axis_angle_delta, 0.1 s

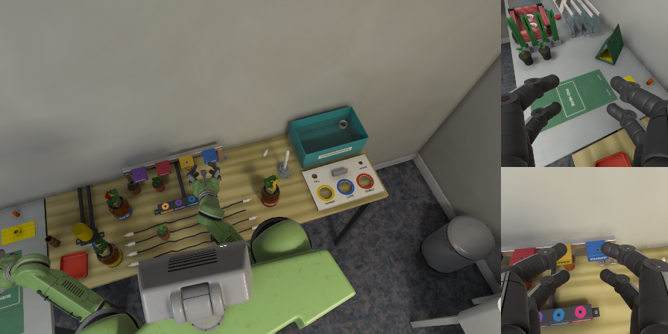R 550 -191 250, 86 -27 -44, -30 -95 0, 38, tips 18 -27 147, 18 27 147, -18 27 147, -18 -27 147. L 524 545 281, 48 66 -57, 81 -59 0, 57, tips 18 37 147, 18 -37 147, -18 -37 147, -18 37 147. Base. Camera -69 -19 1446, 40 -24 -88, -49 -87 2

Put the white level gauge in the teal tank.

right position: 0.0 0.2 0.0; gripper: 3.8; thumb: 0.0 0.0 0.0; index: 0.0 0.0 0.0; middle: 0.0 0.0 0.0; ring: 0.0 -0.1 0.0
left position: 0.0 0.2 -0.1; gripper: 5.7; thumb: 0.0 0.0 0.0; index: 0.0 0.0 0.0; middle: 0.0 0.1 0.0; ring: 0.0 -0.1 0.0
base: -0.1 -0.6 0.0
